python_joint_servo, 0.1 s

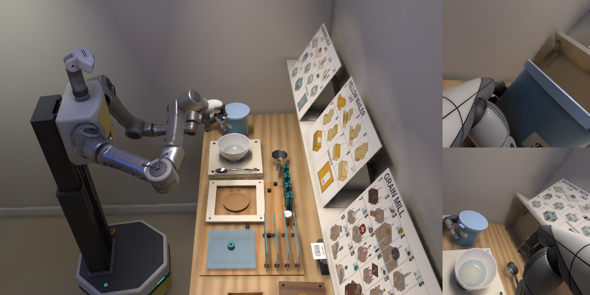R joints 72 60 -49 126 65 -71 48, 622 -98 352, 14 10 -99, 80 57 17, 71, tips 9 -10 133, 17 109 135, 7 47 84, -11 44 71. L joints 12 19 -13 92 -4 -21 108, 739 259 64, 69 -69 -23, -71 -70 0, 104, tips 9 13 130, 25 -123 128, 7 -122 130, -12 -119 128. Torso joints 773. Base. Camera 520 -1621 1432, 6 78 -63, 99 -12 -6
right.servo_j([1.254, 1.045, -0.849, 2.201, 1.135, -1.236, 0.834])
right.gripper.move(0.071)
right.move_thumb(0.009, -0.010, 0.133)
right.move_index(0.017, 0.109, 0.135)
right.move_middle(0.007, 0.047, 0.084)
right.move_ring(-0.011, 0.044, 0.071)
left.servo_j([0.205, 0.328, -0.225, 1.600, -0.078, -0.359, 1.881])
left.gripper.move(0.104)
left.move_thumb(0.009, 0.013, 0.130)
left.move_index(0.025, -0.123, 0.128)
left.move_middle(0.007, -0.122, 0.130)
left.move_ring(-0.012, -0.119, 0.128)
torso.move(0.773)
base.move(0.000, 0.000, 0.000)

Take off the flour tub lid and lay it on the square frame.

right.gripper.move(0.072)
right.move_thumb(0.009, -0.009, 0.133)
right.move_index(0.016, 0.111, 0.135)
right.move_middle(0.006, 0.047, 0.081)
left.servo_j([0.205, 0.327, -0.225, 1.600, -0.079, -0.360, 1.881])
left.move_thumb(0.006, -0.020, 0.133)
left.move_index(0.024, -0.106, 0.132)
left.move_middle(0.007, -0.110, 0.131)
left.move_ring(-0.011, -0.112, 0.130)
